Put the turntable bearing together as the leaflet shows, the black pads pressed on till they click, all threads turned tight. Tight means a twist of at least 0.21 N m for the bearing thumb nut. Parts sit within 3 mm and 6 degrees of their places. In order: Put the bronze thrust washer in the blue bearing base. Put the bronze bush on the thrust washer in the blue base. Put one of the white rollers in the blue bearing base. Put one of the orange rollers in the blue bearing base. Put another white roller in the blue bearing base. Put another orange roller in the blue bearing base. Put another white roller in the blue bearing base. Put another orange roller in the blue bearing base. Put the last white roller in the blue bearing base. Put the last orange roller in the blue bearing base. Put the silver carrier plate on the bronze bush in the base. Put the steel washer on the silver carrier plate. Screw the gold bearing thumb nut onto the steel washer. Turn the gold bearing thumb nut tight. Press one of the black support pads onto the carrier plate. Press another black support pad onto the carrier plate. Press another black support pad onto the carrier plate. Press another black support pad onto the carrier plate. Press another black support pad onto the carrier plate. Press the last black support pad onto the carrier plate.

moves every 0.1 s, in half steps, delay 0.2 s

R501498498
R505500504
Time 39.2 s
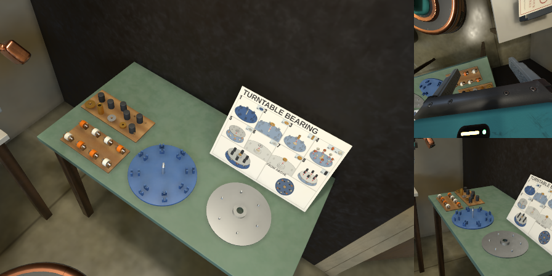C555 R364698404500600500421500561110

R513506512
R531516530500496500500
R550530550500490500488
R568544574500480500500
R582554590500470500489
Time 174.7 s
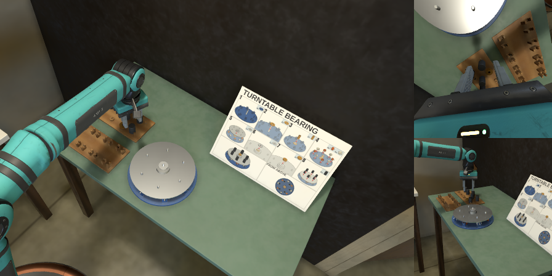C555 R463738428501600499418500443046

R469564535502506501500
R487550515
R496526501
hold
hold
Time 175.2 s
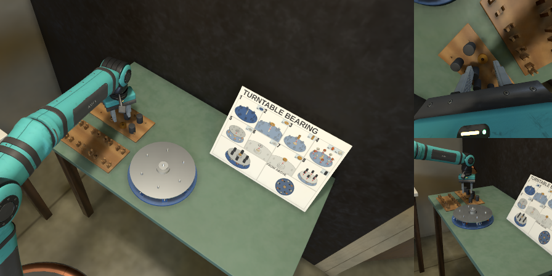C555 R453750439501600499414500449046

hold
hold
hold
R503498497
R504496495
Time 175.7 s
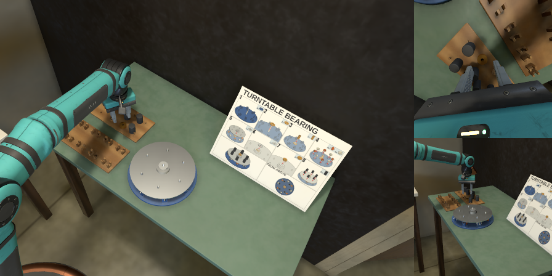C555 R453751439500600500414500449046

hold
R501496496
hold
hold
hold
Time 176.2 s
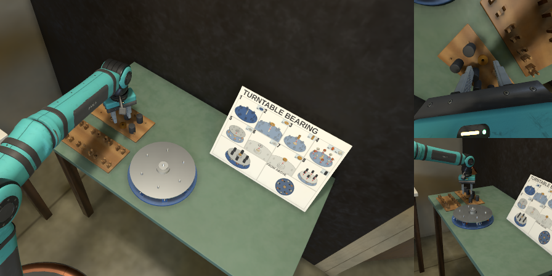C555 R453751439500600500414500449046

hold
hold
R501504498
R501512498
R500528500
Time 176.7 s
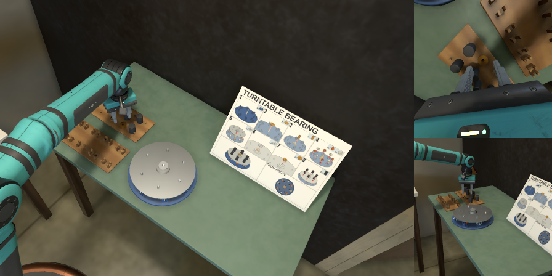C555 R454751439500600500414500449046

R500540500
R501544498
R501540498
R501528496
R501520498
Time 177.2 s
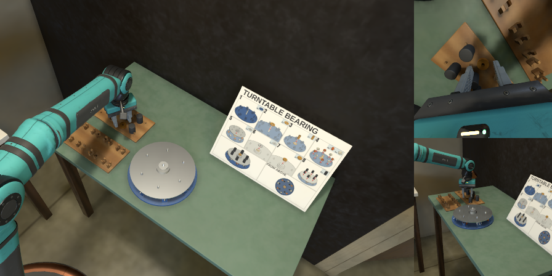C555 R454759439500600500414500449046

R501508498
hold
hold
R499496498500500500460
R499498498500500500460
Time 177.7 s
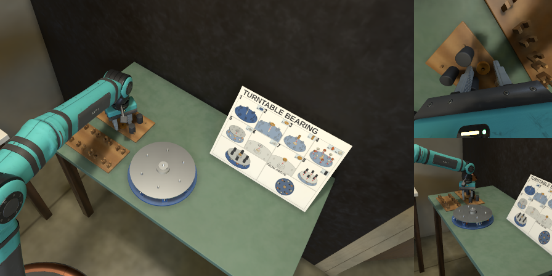C555 R454763439500600500414500449046

R501498498500500500460
hold
hold
hold
R501486496
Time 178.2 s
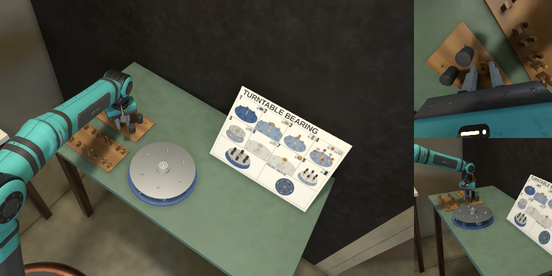C555 R453763439500600500414500449027

R501472496
R499442498502498501500
R501418496502492501500
R508398486500472500500
R522392473500450500500
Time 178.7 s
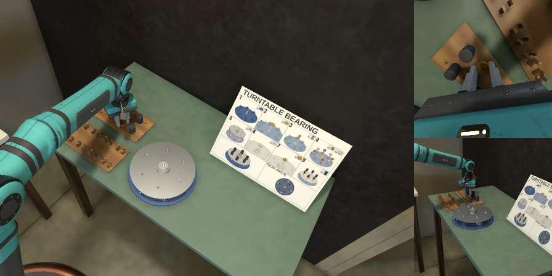C555 R454757439500600500414500448027

R542412450500432500500
R560442430500424500500
R572472415498422499500
R576488410498420499500
R577496408498420499500
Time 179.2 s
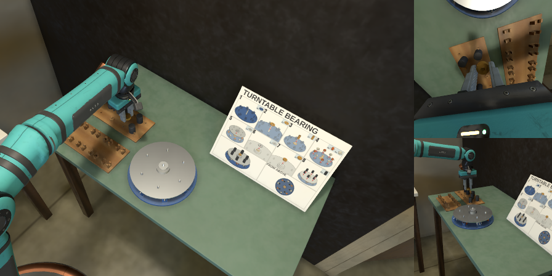C555 R462738430500600501446501416027

R579498408498420499500
R579500408498422499500
R579498408498422499500
R579498406498422499500
R579500406499426498500
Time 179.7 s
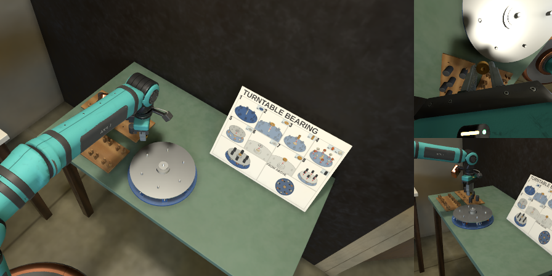C555 R477738412500600501500501400027

R572508415499446498500
R562516428499468498500
R540524453
R522526475498496499500
R505518491
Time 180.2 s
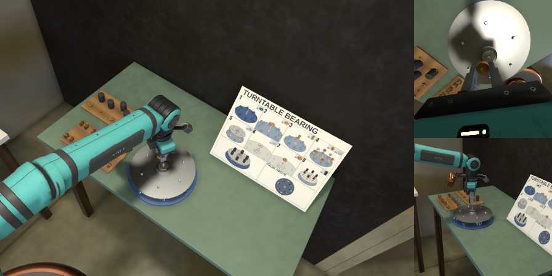C555 R495739391500600501548501412027

hold
hold
hold
hold
hold
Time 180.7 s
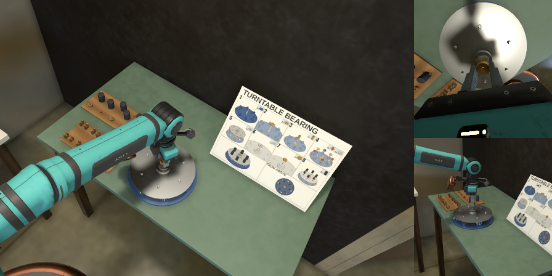C555 R497743389500600500549500413027

hold
R498498501
hold
hold
hold
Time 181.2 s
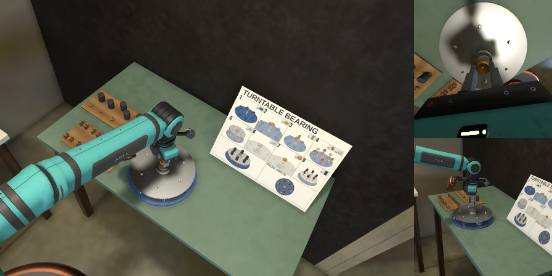C555 R497743389500600500549500413027

hold
hold
hold
hold
hold
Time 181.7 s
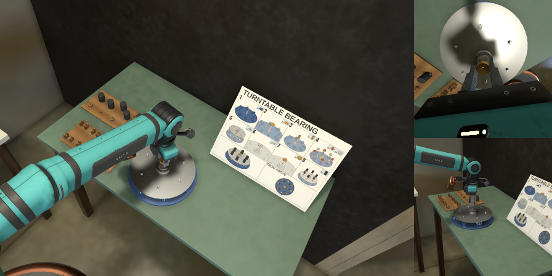C555 R497743389500600500549500413027

R499500498
R499504498
R499506496
R499508498
R499508498
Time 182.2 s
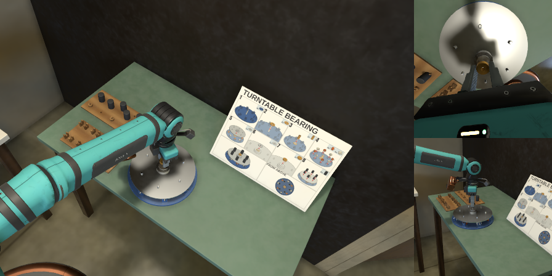C555 R497743389500600500549500413027

R498508499
R498508499
R498508499
R499508498
R499508498
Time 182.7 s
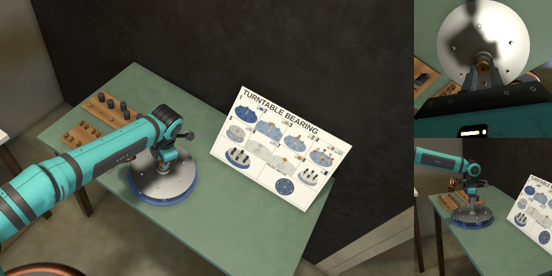C555 R497746389500600500549500413027

R499506498
hold
hold
R499500498500524500500
R499500498500552500500
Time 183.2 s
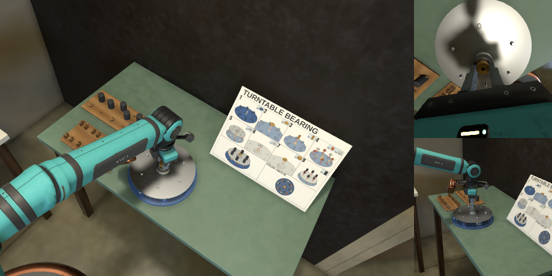C555 R497747389500600500549500413027

R499500498500586500500
R499500498500610500500
R499500498500626500500
R499500498500630500500
R499500498500632500500
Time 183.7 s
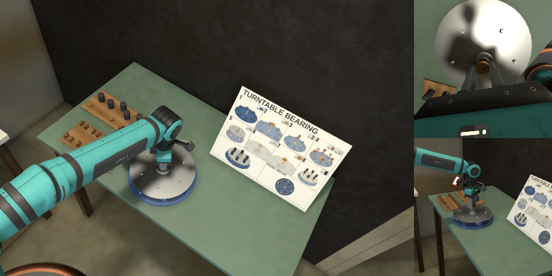C555 R497747389500600500495500400027

R499500498500632500500
R499500498500632500500
R499500496502630501500
R499500496502630501500
R497500495500630500500
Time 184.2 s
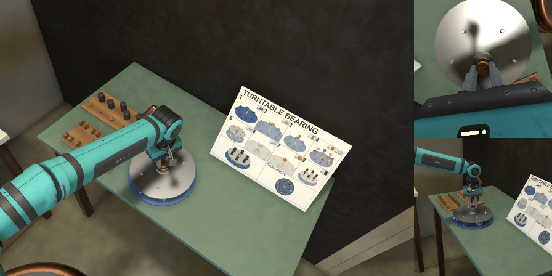C555 R497747389500600500412500453027

R497500495498632499500
R497500495498632499500
R497500495500632500500
R497500495499630502500
R497500497499630502500
